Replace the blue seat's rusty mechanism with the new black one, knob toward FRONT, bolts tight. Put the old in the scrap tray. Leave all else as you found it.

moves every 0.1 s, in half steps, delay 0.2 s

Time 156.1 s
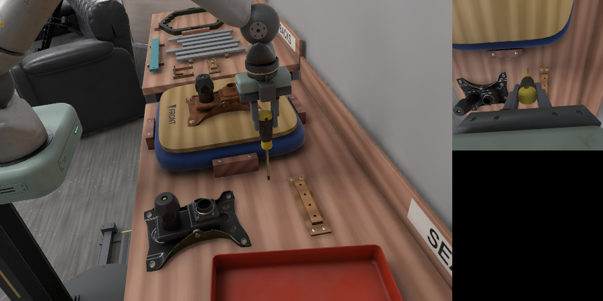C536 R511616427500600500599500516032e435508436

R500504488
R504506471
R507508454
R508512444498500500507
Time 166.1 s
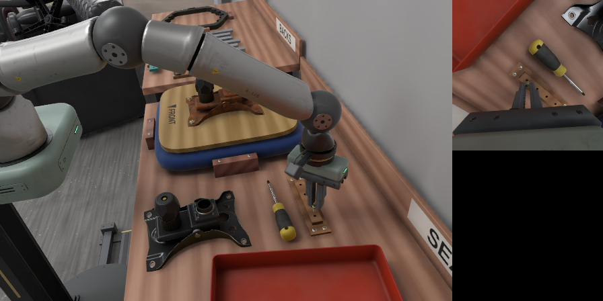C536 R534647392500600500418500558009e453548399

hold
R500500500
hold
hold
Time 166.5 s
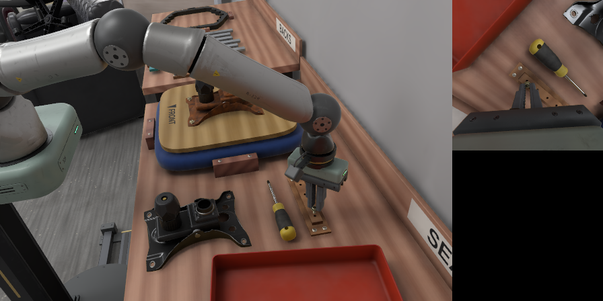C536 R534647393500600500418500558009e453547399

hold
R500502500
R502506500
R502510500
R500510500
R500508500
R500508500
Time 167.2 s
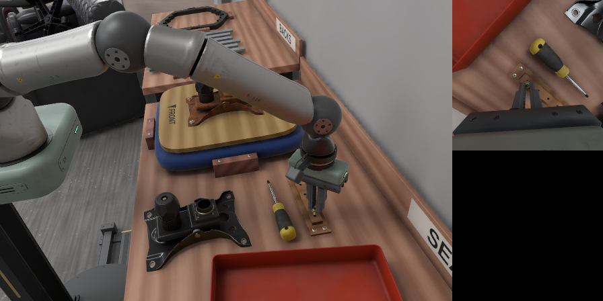C536 R534649393500600500418500558009e453549399

R500510500
R500510500
R500508500
R500506500
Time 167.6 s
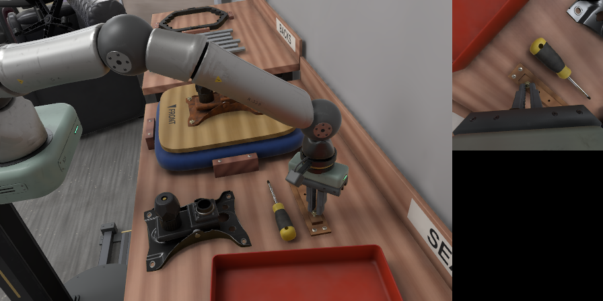C536 R534651393500600500418500558009e454550399

R500504500
hold
hold
R500500500500500500513
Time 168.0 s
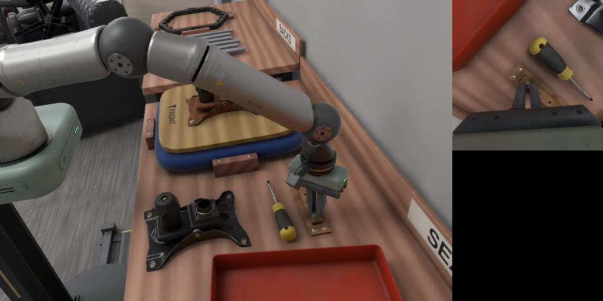C536 R534652393500600500418500558009e454551400

hold
hold
hold
R500496502
R499474508500496500500
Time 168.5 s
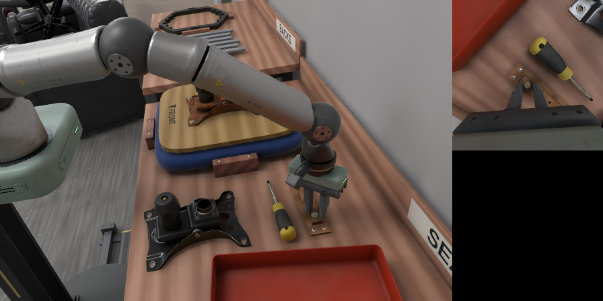C536 R534652393500600500418500558022e454551400

R495452521500490500500
R487454550500482500500
R482466582500474500500
R480474598500468500500
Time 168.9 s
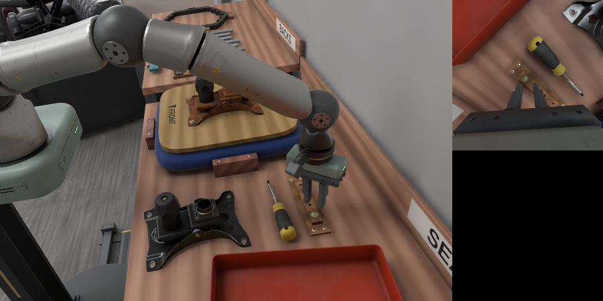C536 R532644398500600500414500551022e452543401

R476476599500468500500
R476478599500468502500
R478478598500468502500e493472533
R478480598500470500500e493474533
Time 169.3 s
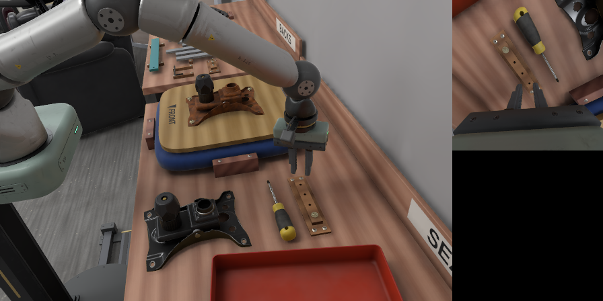C536 R528639420500600500404500529022e451533410

R478478598500470500500
R478478598500468500500
R478478598500468500500
R476478599500468500500
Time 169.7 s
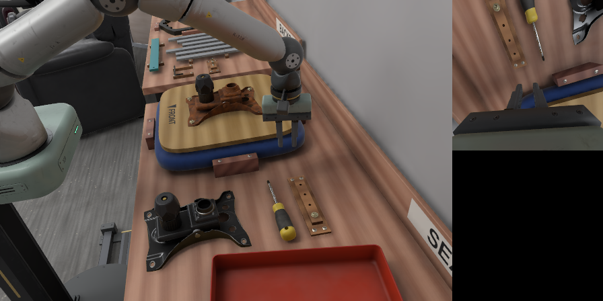C536 R523634442500600500400500505022e449528418

R476478599500468500500
R478478598500468502500
R478478598500470502500
R478480598500470500500
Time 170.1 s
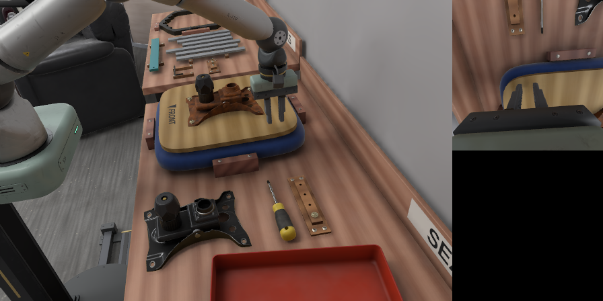C536 R518629464500600500402500481022e448525428

R478478598500468500500
R478478596500468500500
R476478597500468500500
R478476598502468500500
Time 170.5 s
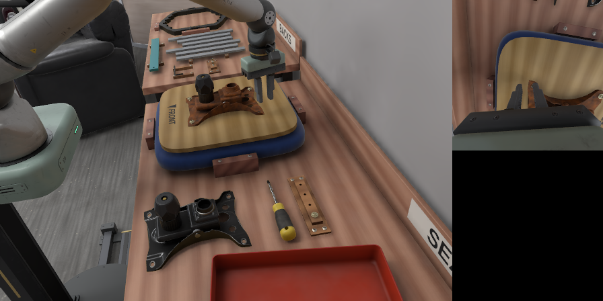C536 R513624485500600499409500458022e447525439

R478480600502468500500
R478486598500470500500
R477494594500470500500
R481522580500470500500
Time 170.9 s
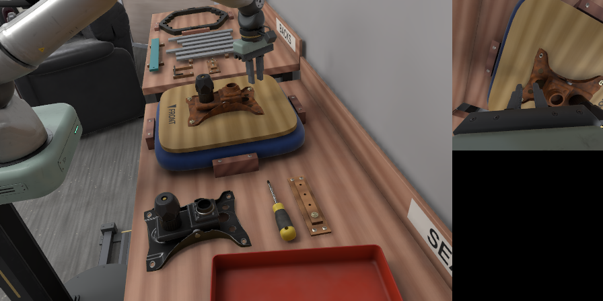C536 R507620510500600500424500435022e446529450

R486550557500474500500
R494560531500484500500
R497556510500492500500
R500546500
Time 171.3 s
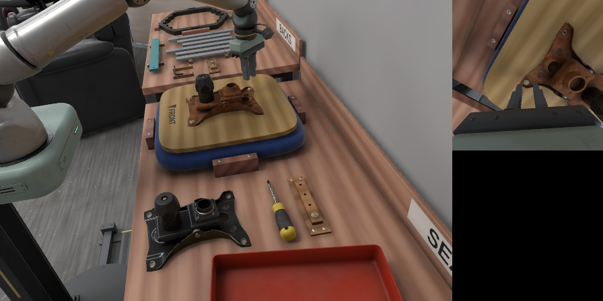C536 R505628520500600500435500424022e446538459

R500532500
R500514500
R500504500
hold
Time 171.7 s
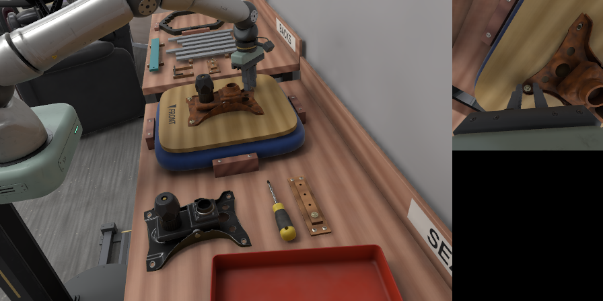C536 R505635520500600500436500423022e447542460

hold
hold
R500500500500500500478
hold
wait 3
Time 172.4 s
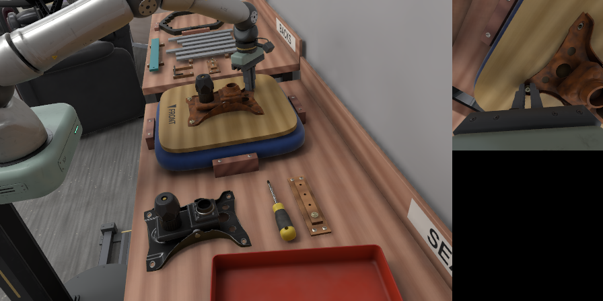C536 R505635520500600500436500423009e447542460

hold
R500496500
R500494500
R500492500
R500492500
R500490500
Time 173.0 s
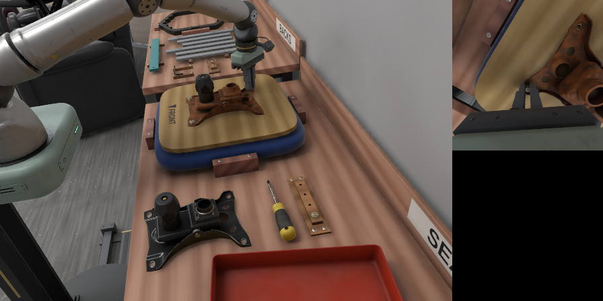C536 R505634520500600500436500423009e447541460

R500484500
R501464496500502500500
R504446485500506500500
R509452454500514500500
